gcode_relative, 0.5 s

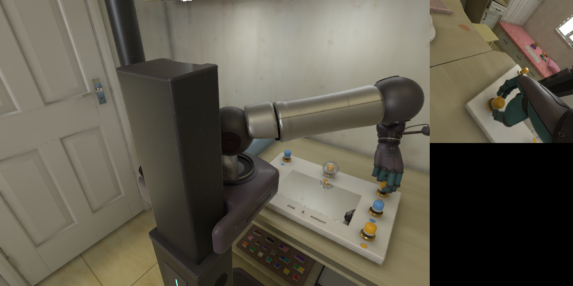R 496 -318 73, 1 0 -100, -94 -35 -1, 32, tips 15 23 124, 23 70 126, 7 71 125, -10 41 63, -22 40 56. Base. Camera -315 -300 606, 64 59 -49, 65 -75 -5

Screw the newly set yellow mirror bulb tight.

G91 G1 X0.3 Y0.2 Z-0.2 A-0.3 B0.0 C56.3 S32.0
M100 (ring) 0.1 -0.2 2.2
M100 (little) 0.3 -0.8 1.7
